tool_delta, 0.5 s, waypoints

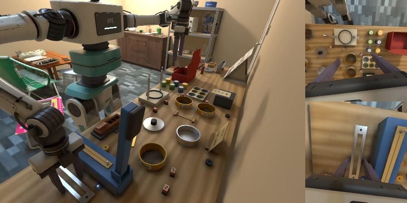R -250 510 292, 0 100 0, 54 0 84, 53. L 165 231 927, 0 100 0, 38 0 92, 128. Base. Camera 524, 3 52 85, 100 -5 0

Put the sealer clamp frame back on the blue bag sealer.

R500500504500501500482 L500500500 B500500500
